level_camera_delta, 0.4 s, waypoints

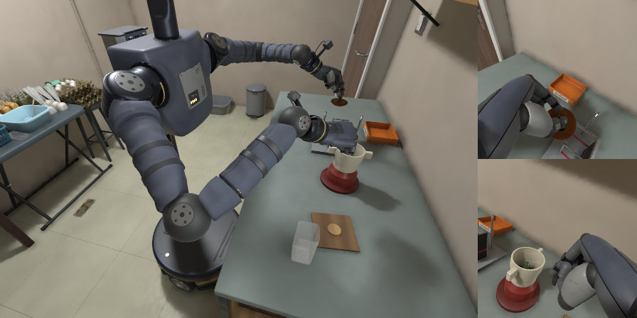R 286 394 528, 35 87 34, 93 -36 -3, 0, tips 21 44 80, 18 47 124, 6 44 74, -10 40 66, -22 39 60. L 404 381 871, 41 74 -53, -79 -1 -62, 0, tips 15 -36 124, 16 -57 125, 6 -45 63, -10 -43 56, -22 -42 50. Base. Camera 1428, -1 64 77, 100 2 0

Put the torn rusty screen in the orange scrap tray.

R500500500t500500500i500501500m500500500r500500501l500500501 L629569563501480499501t503482493i503516494m500500500r500500500l501501500 B500500500
